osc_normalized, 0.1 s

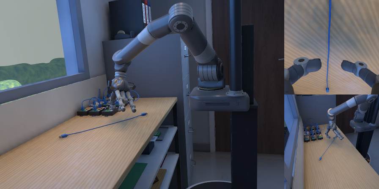R 529 238 67, 9 29 -95, -79 60 11, 38, tips 0 -32 158, 30 124 157, 0 29 160, -30 124 157. Base. Camera -11 1330 378, 33 -92 -19, -94 -32 -9

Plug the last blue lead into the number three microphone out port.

[0.097, 0.131, -0.003, 0.000, 0.000, 0.000, 0.50, 0.000, 0.000, 0.000, 0.000, 0.000, 0.000, 0.000, 0.000, 0.000, 0.000, 0.000, 0.000, 0.000, 0.000, 0.000]
